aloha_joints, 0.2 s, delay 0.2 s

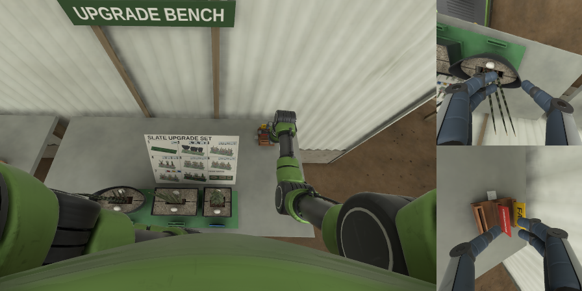R joints 6 13 73 0 -92 -5, 603 -267 107, 56 0 -83, 83 -1 56, 27, tips 0 -22 145, 12 22 147, -12 22 147. L joints 80 -26 136 -4 -69 -157, 146 501 263, 18 4 -98, -16 99 1, 40, tips 0 29 146, 12 -28 146, -12 -28 147. Torso joints 811. Base. Camera 95 1 995, 43 1 -90, 2 -100 0
[1.405, -0.449, 2.375, -0.076, -1.204, -2.744, 0.32, 0.000, 0.029, 0.146, 0.012, -0.028, 0.146, -0.012, -0.028, 0.147, 0.102, 0.221, 1.276, -0.008, -1.601, -0.095, 0.22, 0.000, -0.022, 0.145, 0.012, 0.022, 0.147, -0.012, 0.022, 0.147, 0.811, 0.000, 0.000, 0.000]

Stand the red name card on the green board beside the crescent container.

[1.407, -0.449, 2.375, -0.075, -1.203, -2.746, 0.32, 0.000, 0.028, 0.146, 0.012, -0.029, 0.146, -0.012, -0.029, 0.147, 0.108, 0.258, 1.200, -0.011, -1.557, -0.100, 0.22, 0.000, -0.022, 0.145, 0.012, 0.022, 0.147, -0.012, 0.023, 0.147, 0.811, 0.000, 0.000, 0.000]
